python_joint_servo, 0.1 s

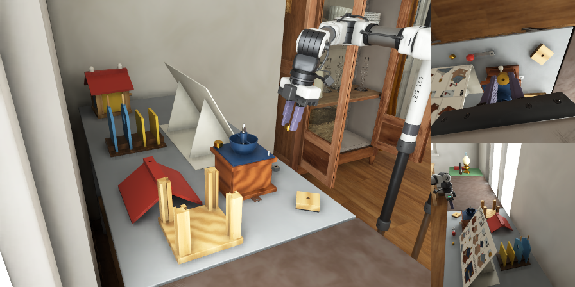R joints 88 91 -89 126 -96 86 -147, 623 -179 939, 14 -7 -99, -10 99 -8, 24. Torso joints 668. Base. Camera 1183 533 1288, -38 -82 -42, -91 42 0
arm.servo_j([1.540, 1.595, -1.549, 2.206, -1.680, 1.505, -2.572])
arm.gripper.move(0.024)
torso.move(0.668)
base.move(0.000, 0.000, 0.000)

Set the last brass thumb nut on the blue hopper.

arm.servo_j([1.379, 1.581, -1.577, 2.034, -1.665, 1.506, -2.532])
arm.gripper.move(0.000)
